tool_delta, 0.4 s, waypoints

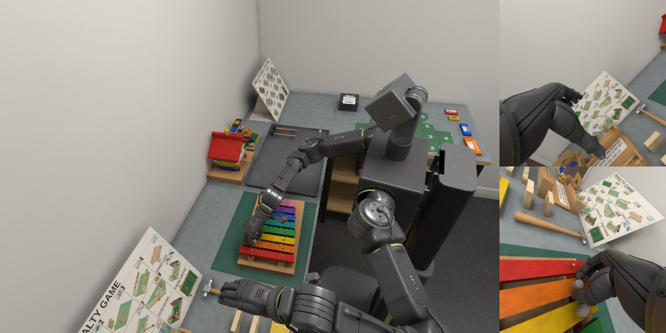R -46 979 687, 0 100 0, -86 0 -51, 17, tips 12 23 104, 20 53 105, 6 53 105, -8 36 47, -18 35 43. L -53 666 308, -31 94 16, 84 35 -43, 81, tips 13 10 103, 18 -89 104, 3 -90 105, -11 -90 102, -24 -88 86. Base. Camera 1845, -4 66 75, 100 7 0

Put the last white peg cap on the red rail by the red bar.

R500500500501501499506t499497500i499504500m498503500r500500500l501499501 L500500500 B500500500
